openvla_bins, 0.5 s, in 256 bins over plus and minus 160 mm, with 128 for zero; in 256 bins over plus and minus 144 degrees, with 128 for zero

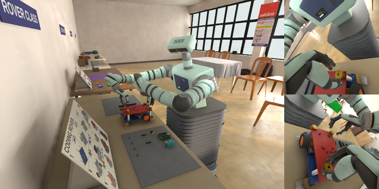R -127 65 1079, 1 94 35, 87 17 -47, 17, tips 13 23 104, 21 53 106, 6 53 105. L 56 74 1042, 1 94 35, -49 31 -82, 34, tips 13 -16 104, 20 -63 105, 5 -63 105. Base. Camera 560, -1 -94 -35

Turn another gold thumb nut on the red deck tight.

129 137 130 128 128 128 7 130 127 128 128 127 127 128 128 128 128 140 133 128 128 128 78 128 125 128 128 131 128 128 130 128 128 128 128
